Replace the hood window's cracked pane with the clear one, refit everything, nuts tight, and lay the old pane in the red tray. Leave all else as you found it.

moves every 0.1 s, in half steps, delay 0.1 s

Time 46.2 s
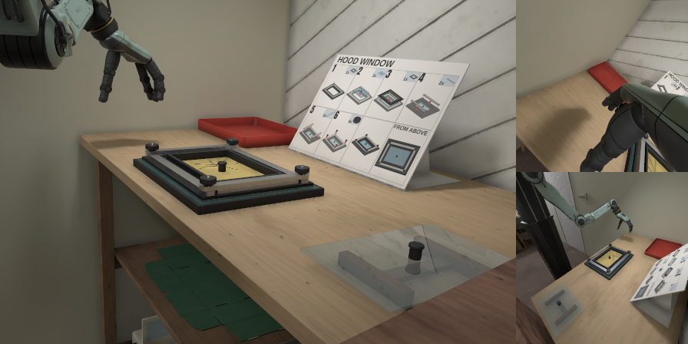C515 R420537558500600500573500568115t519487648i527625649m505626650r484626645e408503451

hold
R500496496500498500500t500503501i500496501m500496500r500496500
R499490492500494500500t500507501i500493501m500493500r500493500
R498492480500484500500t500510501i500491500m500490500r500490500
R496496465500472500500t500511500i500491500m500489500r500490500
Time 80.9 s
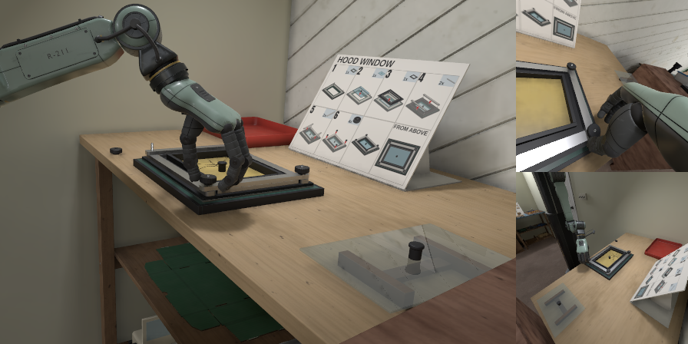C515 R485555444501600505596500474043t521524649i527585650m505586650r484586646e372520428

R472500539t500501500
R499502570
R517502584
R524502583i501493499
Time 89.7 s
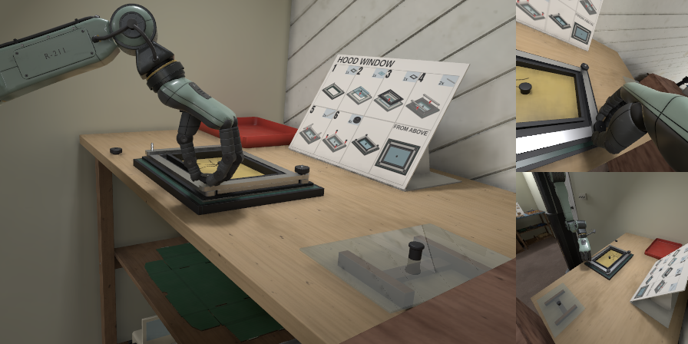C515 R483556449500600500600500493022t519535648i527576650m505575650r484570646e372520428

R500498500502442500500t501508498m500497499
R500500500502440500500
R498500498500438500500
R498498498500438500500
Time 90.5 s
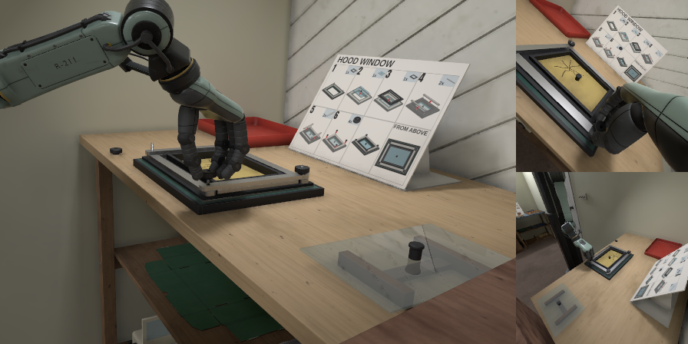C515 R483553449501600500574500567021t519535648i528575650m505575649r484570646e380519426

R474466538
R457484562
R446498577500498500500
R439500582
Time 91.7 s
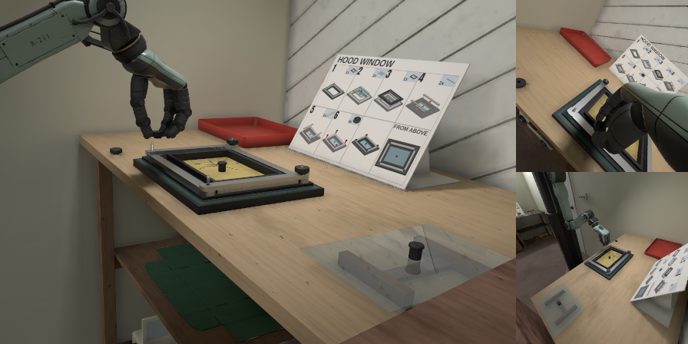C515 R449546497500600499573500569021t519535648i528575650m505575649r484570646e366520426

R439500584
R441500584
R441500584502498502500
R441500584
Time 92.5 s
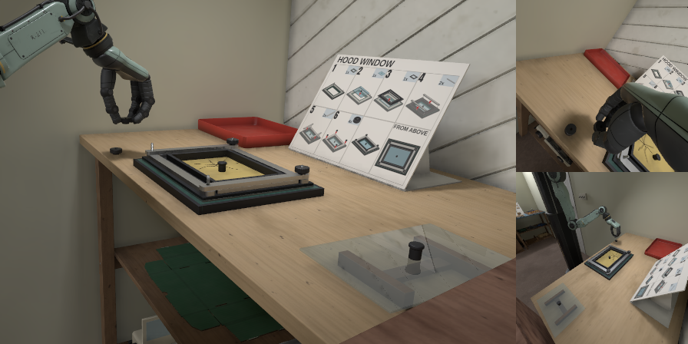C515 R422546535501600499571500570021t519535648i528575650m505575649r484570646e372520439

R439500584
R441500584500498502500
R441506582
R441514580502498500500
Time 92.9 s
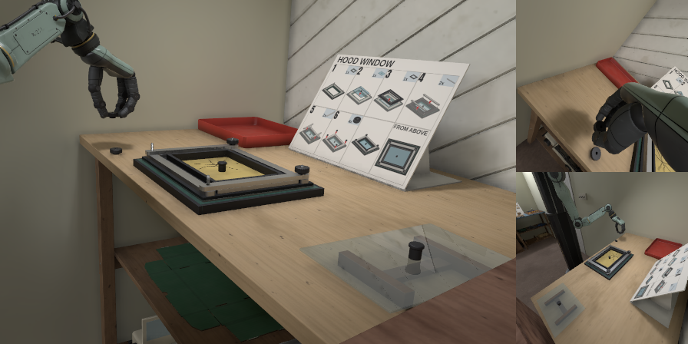C515 R408546554500600499570501571021t519535648i528575650m505575649r484570646e372517453

R451536567
R465562551
R479572530t502508499i499494499m500498500
R493568511
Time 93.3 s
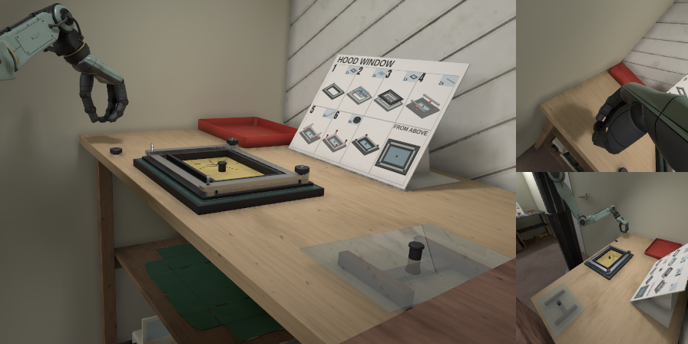C515 R399554567500600499570500571021t519535648i528575650m505575649r484570646e371515460

R500552500
R502534496
R502518496
hold
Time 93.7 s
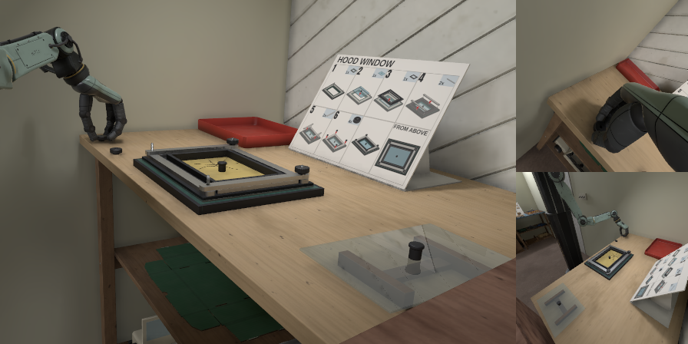C515 R398566569500600500570500571021t520535649i527576650m505575650r484570646e370515459

hold
Rt501506499i500495499m500499500
Rt500502500i500499500
Rt500499500i500501500m500501500
Rr500501500
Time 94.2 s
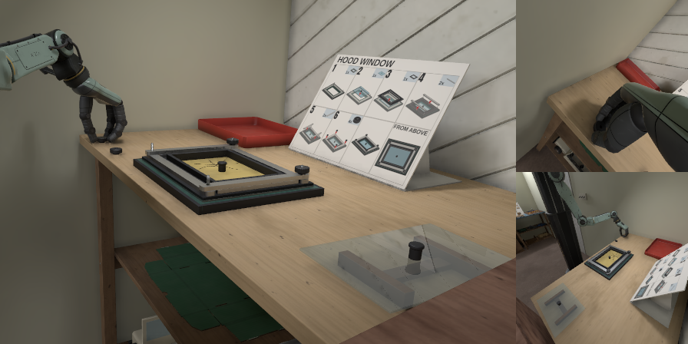C515 R398566569500600500570500571023t519534649i527577651m505575650r484570646e370515459

Rt500499500i500501500m500501500r500502500
Rt500499500i500501500m500502500
Rt500496500i500504500m500504500r500504500
Rt500492500i500509500m500508500r500509500
Rt500489499i500512499m500508499r500512500
Rt500490499i500511499r500511500
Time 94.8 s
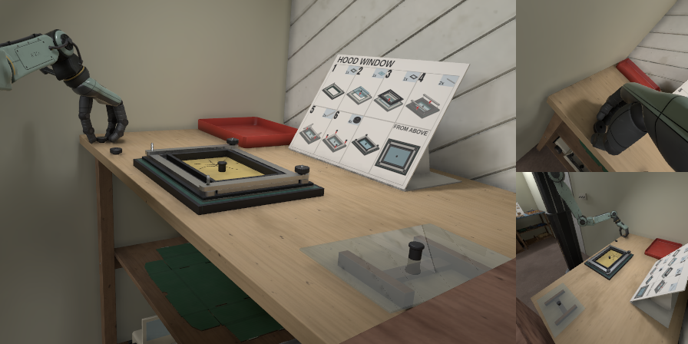C515 R398567569500600500570500571037t519527649i527584650m505583650r484580646e370515459

Rt500496500m500503500r500507500
Rt500502500
Rt500504501
Ri500498500
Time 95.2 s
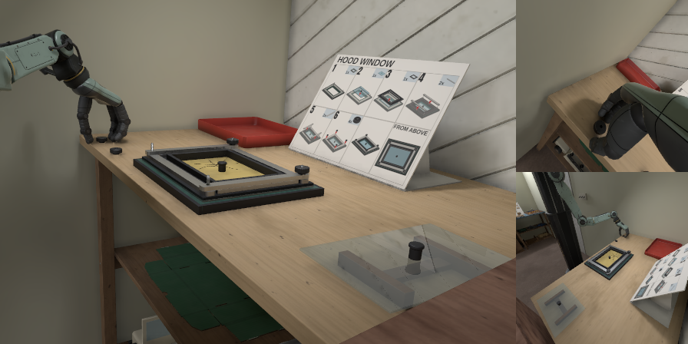C515 R398567569500600500570500571045t519524648i527590649m505585650r484586646e370515459

Ri500496501
Rt500504500i500500501m500499500
Rt501508498i500498500
R500502500t501510498i500497499m500498499
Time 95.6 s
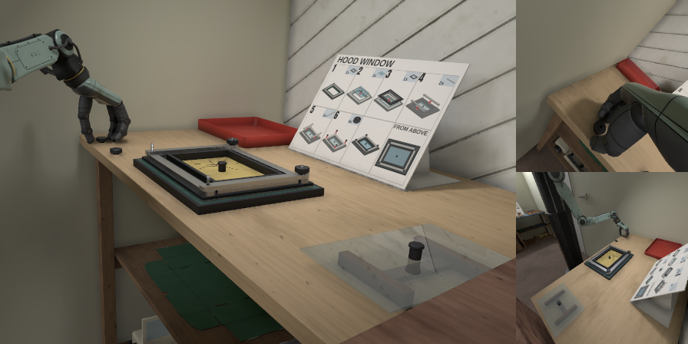C515 R398567569500600500570500571041t519527649i527588650m505585650r484586646e370515459

R500498500t500506499i500498500
R500484500t500501500
R502462500t499492502m500502501
R509434495t499493501i500499500
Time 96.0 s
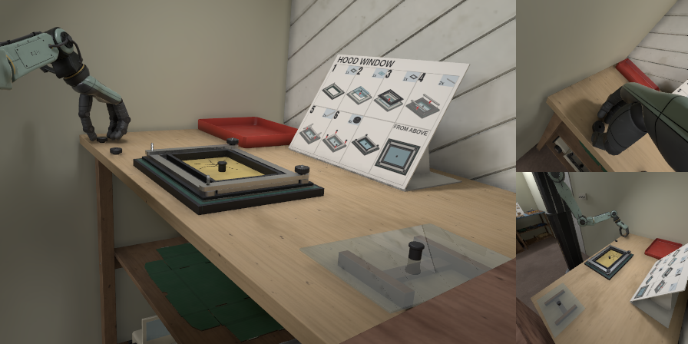C515 R398564569500600500570500571033t520534648i527586650m505584649r484586646e370515459

R520418486
R541428472500508500500t500498500
R561446458498514500500
R574470447498518502500
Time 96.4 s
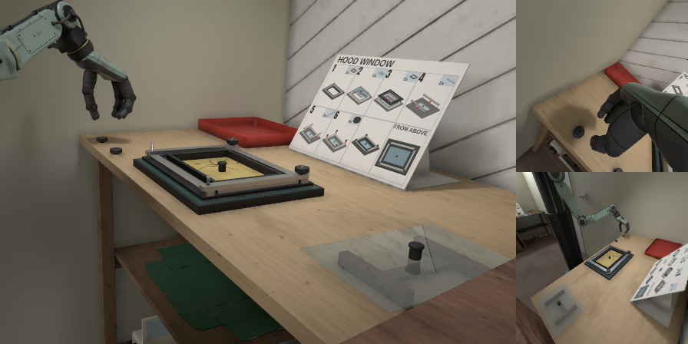C515 R407547563500600500574499568040t519527649i527585650m505586650r484586646e372515458

R582490442498518502500
R585500438498518500500
R585498438500518498500
R585500438500518498500
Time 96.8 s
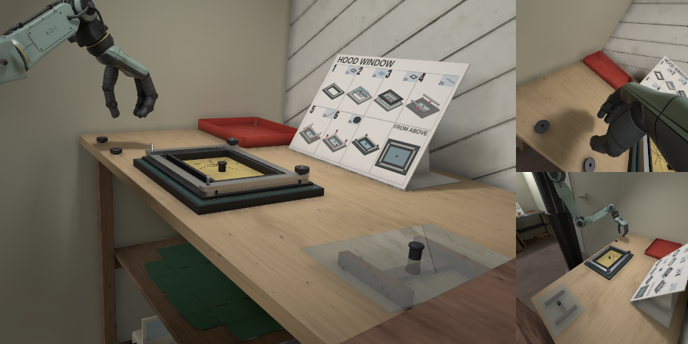C515 R425546549499600500582500557040t519527649i527585650m505586650r484586646e376517452

R585500440498518498500
R585500440498520500500
R585500440498520500500
R585500440500518498500
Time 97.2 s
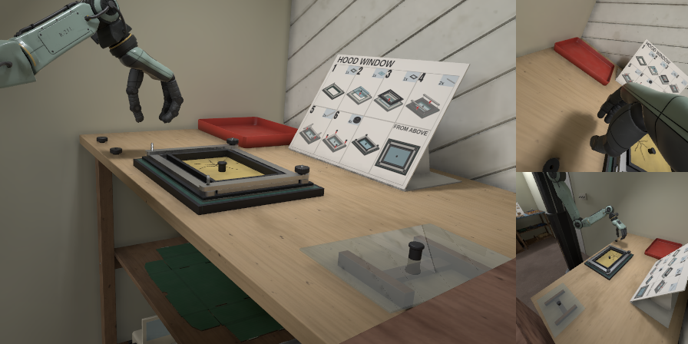C515 R441546537499600500589501546040t519527649i527585650m505586650r484586646e378517449

R583500440500518498500
R583500438498518498500
R585500440498518498500
R585500440498518498500
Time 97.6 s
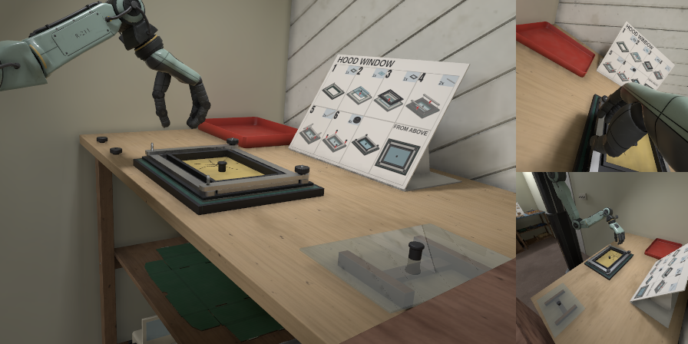C515 R460546524499600500594500533040t519527649i527585650m505586650r484586646e382517446

R585500440500518498500
R585500440500518498500
R585500440498518500500
R583498440498518500500
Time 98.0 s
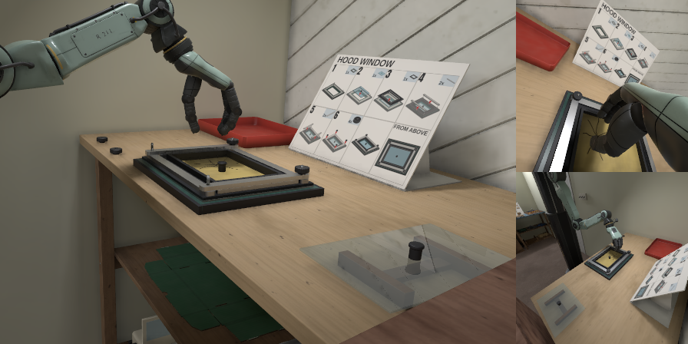C515 R479546510499600500598501520040t519527649i527585650m505586650r484586646e388516446

R583498440500518498500
R583500440500518498500
R585498440498518498500
R585498440498518498500
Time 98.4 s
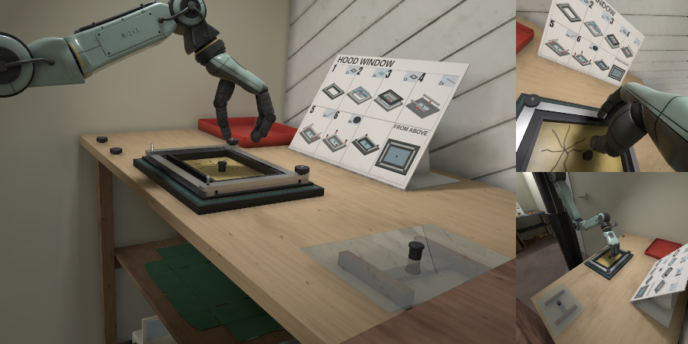C515 R497546497499600500600501506040t519527649i527585650m505586650r484586646e397514446

R585500440500518498500
R584500442500518498500
R582498444498518498500
R572500449498516498500
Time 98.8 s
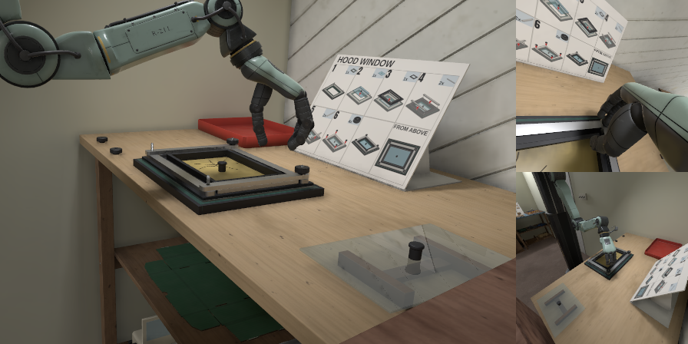C515 R518546481499600500600501491040t519527649i527585650m505586650r484586646e412508446

R556504460500514498500
R530514479
R509520495
R500514502498500498500
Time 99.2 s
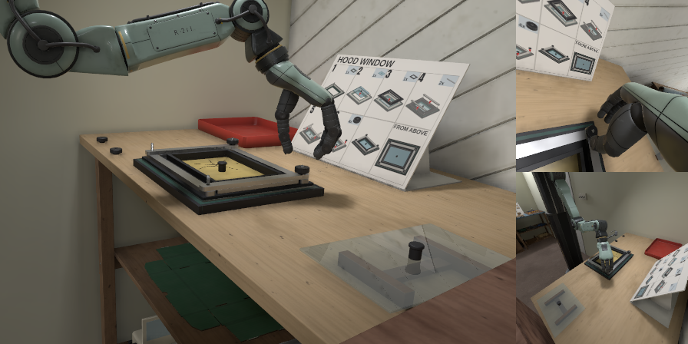C515 R526549475499600500599501485040t519527649i527585650m505586650r484586646e417505445

hold
hold
hold
R500512500
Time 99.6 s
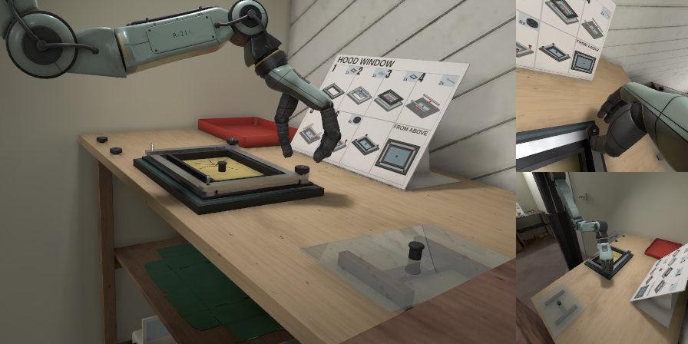C515 R526549476500600500599500484040t519527649i527585650m505586650r484586646e416505446

R500526500
R500530500
R496528496
R483516474506500499500
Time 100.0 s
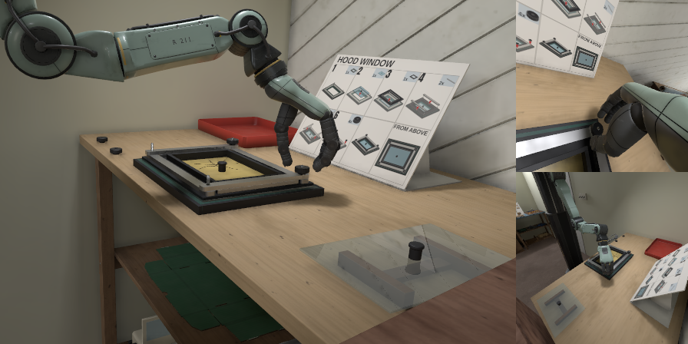C515 R526555475500600500599500484040t519527649i527585650m505586650r484586646e416506445

R472506461510500497500
R480500500508500499500
R494498556
R507500587
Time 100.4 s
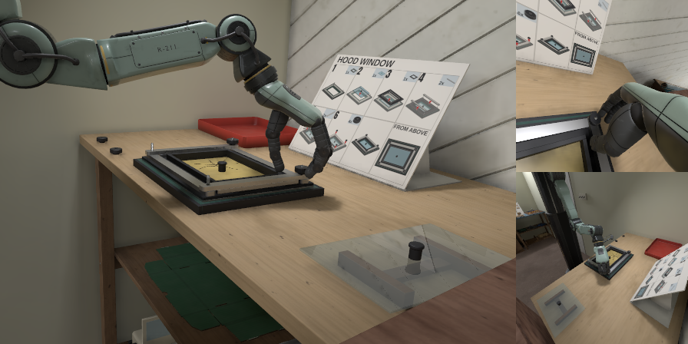C515 R523556473501600505599500484043t519527649i527591650m505586650r484586646e411509442

R513502588i501493500
R525502549i500498500m501494499
R536500500r501496499
R533496457i500501500
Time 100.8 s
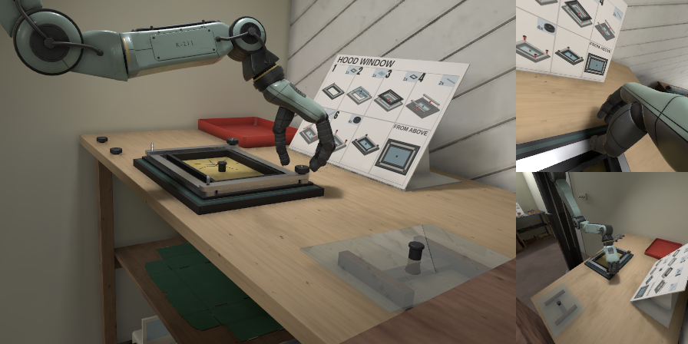C515 R528556486500600504599500485040t519527649i527585650m505585650r484587645e419503449

R519498434
R500500424
R483498430
R465500454t494506499
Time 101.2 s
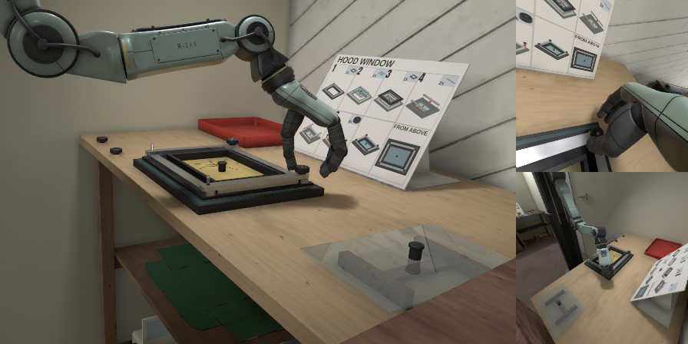C515 R529556473500600505599500485045t523522649i527586650m505585650r484586645e418505444

R454500493
R468502537500500500500t500501500
R493500572
R507502587
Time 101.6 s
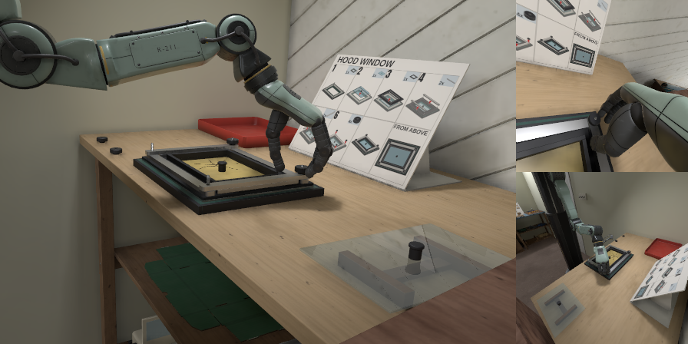C515 R523556473501600505599499484042t519527649i527590651m505585650r484586645e410509441

R513502586i500494499
R525502549
R536500502
R532498459i500501500r500499500
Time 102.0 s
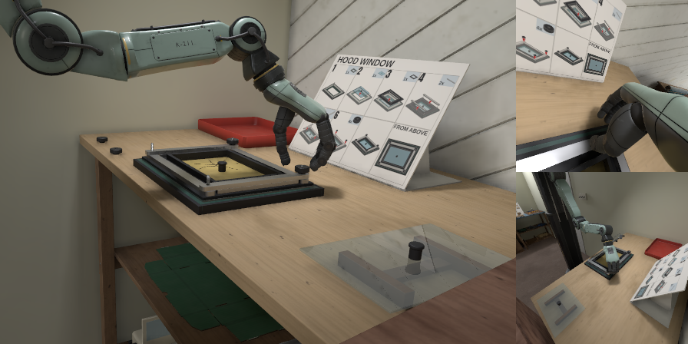C515 R527556487501600505599500484040t519527649i527585650m505585650r484587645e417504449

R517498433i500501500
R498500425
R483498430
R465500452t494505499
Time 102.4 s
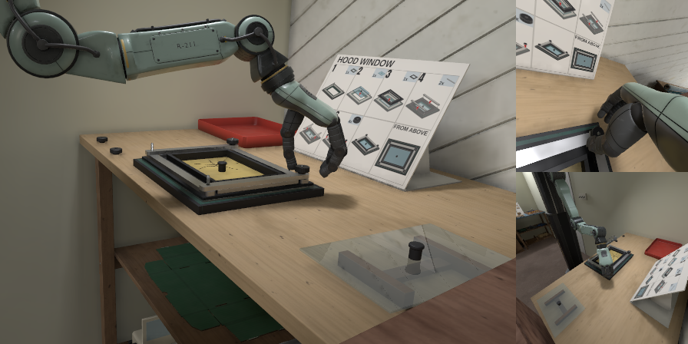C515 R529556471501600505599500484043t521524649i527586650m505585650r484586645e416506442

R455500491
R468502537t500501500
R493500572
R507500587t501500500
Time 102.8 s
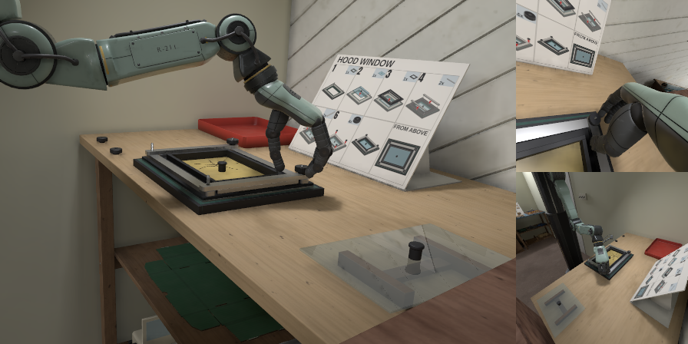C515 R523555474501600505599499484042t519527649i527591650m505585650r484586645e410509441

R513502586i500494500
R525502549i500498500
R536500504
R532498459
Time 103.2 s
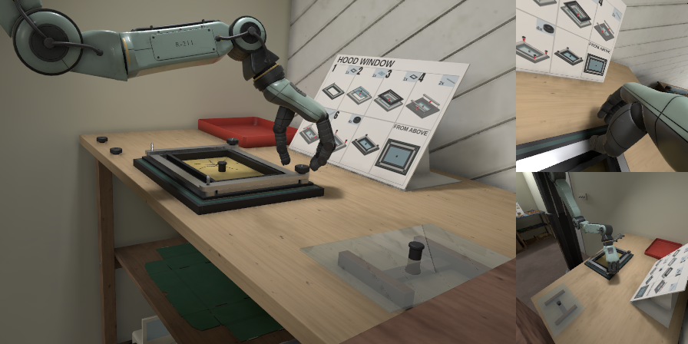C515 R528556486501600505599500485039t520527649i527585650m505585650r484587645e419503449

R517498431
R498500423
R483498430
R465500454t494505499
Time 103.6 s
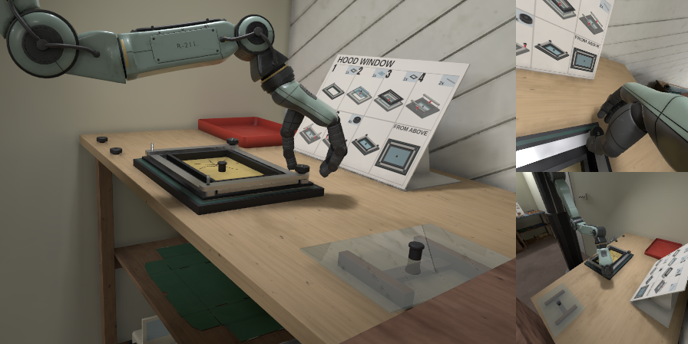C515 R529556473501600505599500485045t523522649i527585650m505585650r484586645e418505444

R454500493
R468502537
R493500572
R507502587
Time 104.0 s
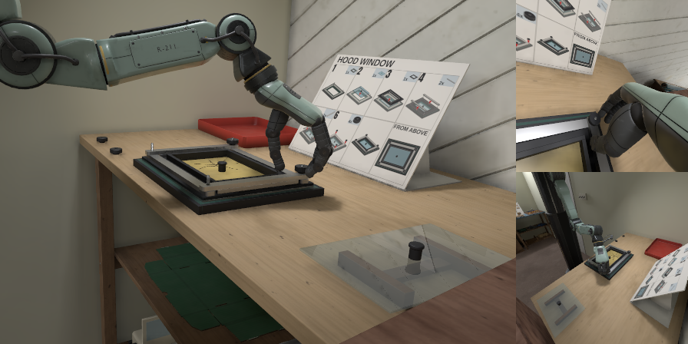C515 R523555476501600505599499484042t519527648i527591651m505586650r484586645e412508443

R511502586
R525502549
R538498502
R532498459
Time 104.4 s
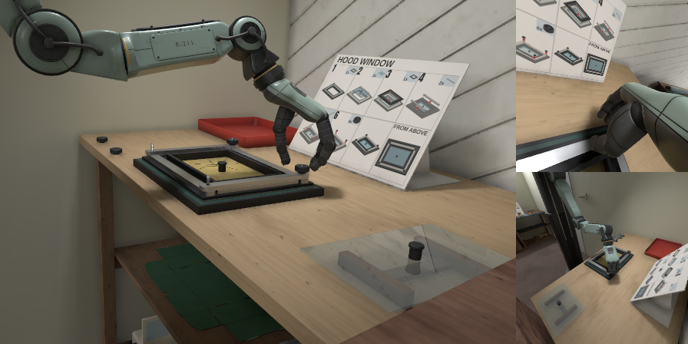C515 R529556486501600505599500485040t519527648i527585650m505585650r484587645e419503449

R517498433
R498500425
R483498430t499500500
R465500452t495505500
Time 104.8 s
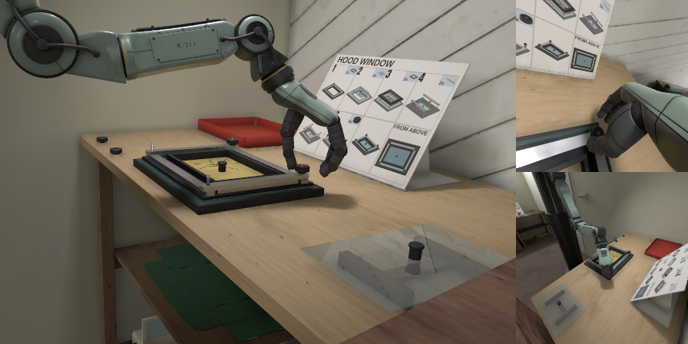C515 R529555471501600505599500484043t520524649i527585650m505585650r484586645e416506442

R455500491t498503500
R468502537t500501500
R493500572
R507502587
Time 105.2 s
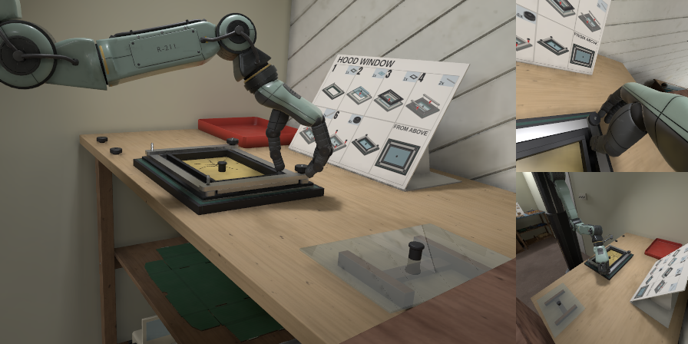C515 R523555473502600505599499484042t519527649i527590650m505585650r484586645e410509441

R511502586
R525502549
R538498504
R532496459
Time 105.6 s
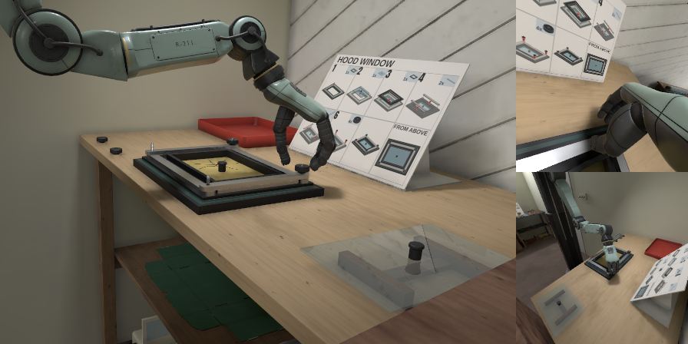C515 R527556486501600505599500484040t519527649i527585650m505585650r484587645e417504449

R517498433
R498502425
R483498430
R465500452
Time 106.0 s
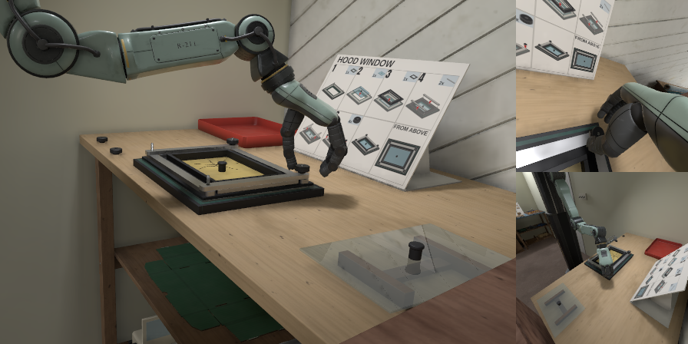C515 R529556473501600505599500485045t523522649i527585650m505585650r484586645e418505444

R455500491
R468502537
R493500572
R507500587
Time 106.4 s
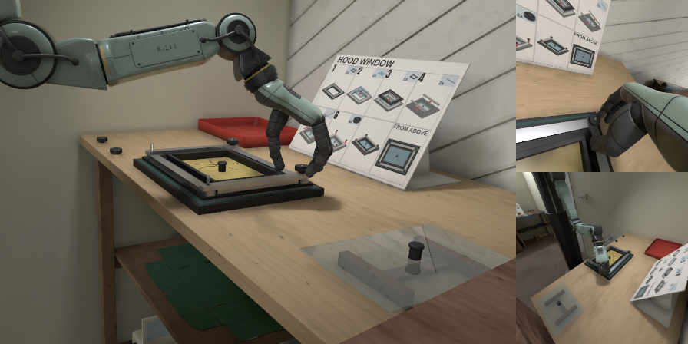C515 R523555476501600505599499484043t519526649i527591651m505586650r484586645e412508443

R511502586
R525502549
R538500502
R532498459
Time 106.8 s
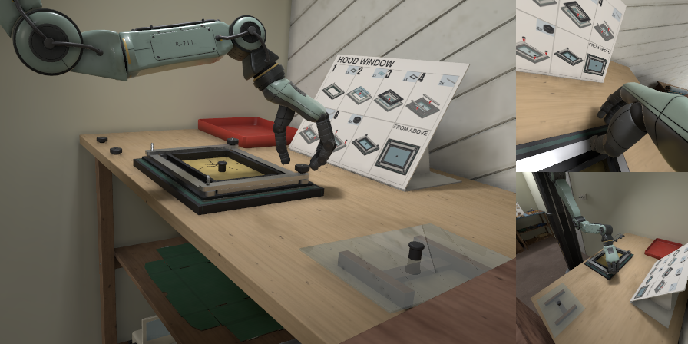C515 R527556487501600505599500484040t519526649i527585650m505585650r484587645e417504449

R517498433
R498500425
R485498434
R482500478492500499500t494505499
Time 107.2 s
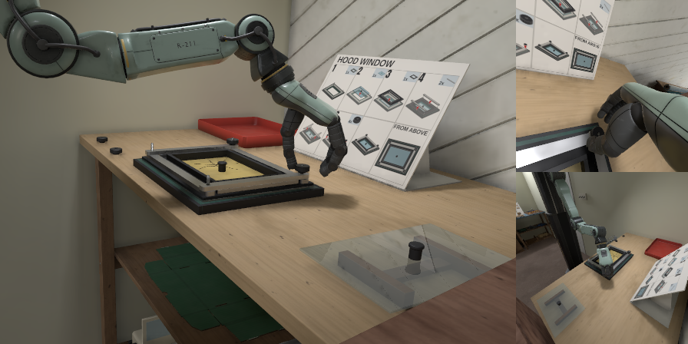C515 R529555473501600505599500485045t523522649i527585650m505585650r484586645e418505444

R483502530490500501500
R490504537492500501500t500501500
hold
hold
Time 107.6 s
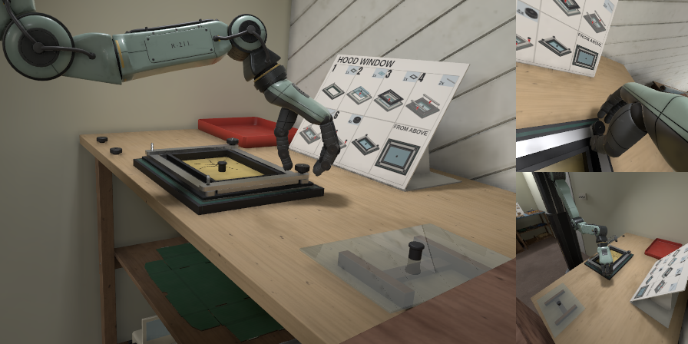C515 R527556476501600500599499484040t519527649i527585650m505585650r484586645e416506445

R498498500
R496498496
R482500476506500501500
R472500463510500499500
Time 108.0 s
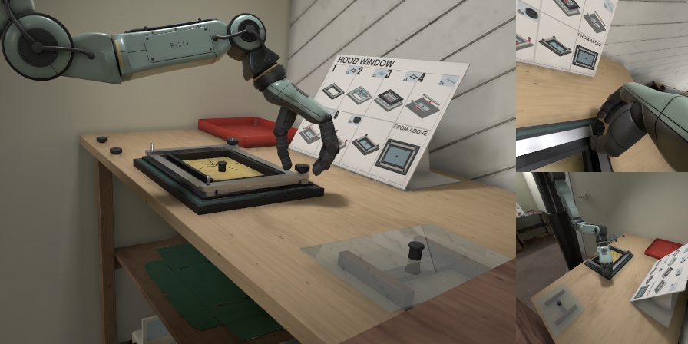C515 R525556474500600502599500484040t519527649i527585650m505585650r484586645e413507443

R480498502
R494498554
R505502585
R513502586i501493499
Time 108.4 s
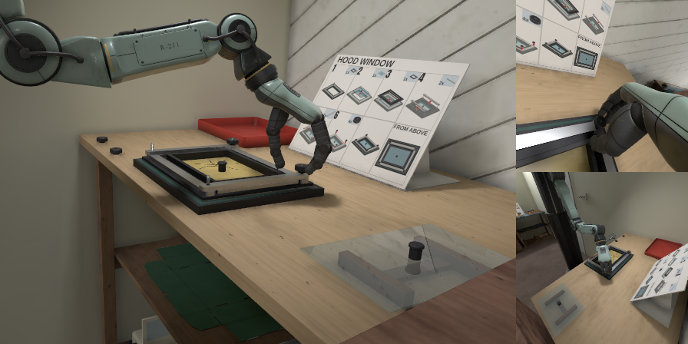C515 R523555478501600505599499484043t519527649i527589650m504589651r484586645e411508444

R527502551i500498500m501494498
R538500502502498500500
R533496457i500501500
R517498431
